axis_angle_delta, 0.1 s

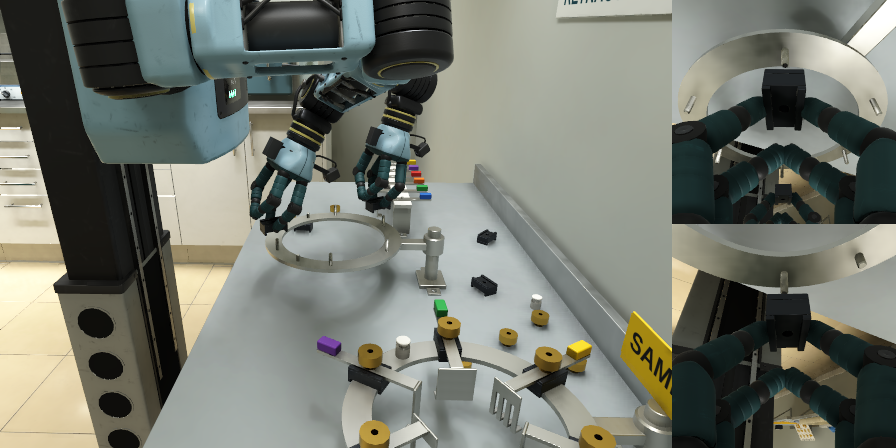R 151 7 158, -46 -26 -85, 49 -87 0, 19, tips 19 -15 131, 19 20 131, -19 5 127, -19 -5 127. L 334 110 156, -31 -19 -93, 50 -87 1, 19, tips 19 17 130, 19 -18 131, -19 -5 126, -19 5 126. Base. Camera 289 -721 452, -2 92 -39, 100 2 0

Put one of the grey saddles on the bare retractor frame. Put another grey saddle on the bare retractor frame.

right position: 0.0 0.0 0.0; gripper: 0.4; thumb: 0.0 2.6 -1.4; index: 0.0 -4.0 -2.4; middle: 0.0 -2.4 -1.6; ring: 0.0 2.4 -1.7
left position: 0.3 0.1 -0.2; rotation: 0.65 -0.44 -0.62 0.8; gripper: 0.4; thumb: 0.0 -2.5 -1.3; index: 0.0 3.8 -2.3; middle: 0.0 2.2 -1.5; ring: 0.0 -2.2 -1.5
base: 0.0 0.0 0.0
